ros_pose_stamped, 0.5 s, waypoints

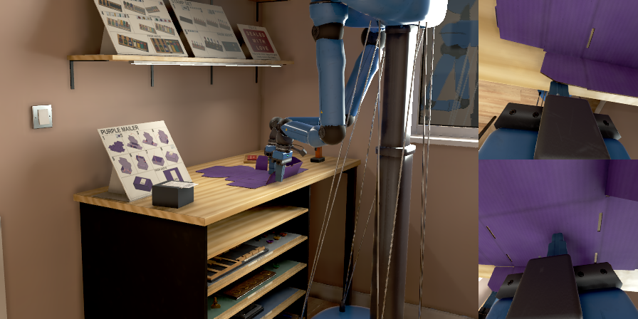R 502 -89 15, -1 17 -98, 9 -98 -17, 0. L 348 96 32, 14 1 -99, 9 -100 0, 0. Base. Camera -870 2057 493, 58 -80 -16, -81 -59 1
right_pose: {position: {x: 0.5023, y: -0.0895, z: 0.0150}, orientation: {x: -0.995, y: -0.045, z: -0.001, w: 0.087}}
right_gripper: {position: 0.0000}
left_pose: {position: {x: 0.3480, y: 0.0957, z: 0.0319}, orientation: {x: -0.997, y: -0.043, z: -0.069, w: 0.001}}
left_gripper: {position: 0.0000}
base: {forward: 0.0000, left: 0.0000, turn_left: 0.000}

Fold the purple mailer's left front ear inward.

right_pose: {position: {x: 0.4988, y: -0.0910, z: 0.0038}, orientation: {x: -0.995, y: -0.044, z: 0.005, w: 0.086}}
right_gripper: {position: 0.0009}
left_pose: {position: {x: 0.4134, y: 0.0974, z: 0.0342}, orientation: {x: -0.996, y: -0.043, z: -0.071, w: -0.012}}
